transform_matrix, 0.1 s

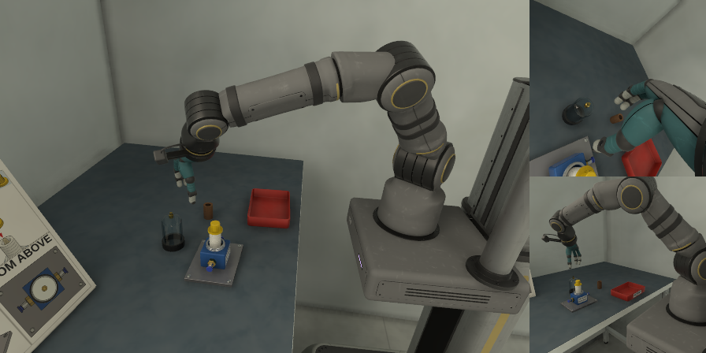R 554 97 1014, -1 0 -100, 53 -85 -1, 62, tips 13 2 104, 18 77 105, 3 77 105. Base. Camera 362 700 1371, 5 -89 -46, -100 -8 5
matrix: 0.846 0.533 -0.010 0.554 0.533 -0.846 0.002 0.097 -0.007 -0.007 -1.000 1.014; gripper: 0.062; thumb: 0.013 0.002 0.104; index: 0.018 0.077 0.105; middle: 0.003 0.077 0.105
base: 0.000 0.000 0.000

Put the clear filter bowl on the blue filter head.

matrix: 0.471 0.882 -0.004 0.584 0.882 -0.471 0.003 0.084 0.001 -0.005 -1.000 1.005
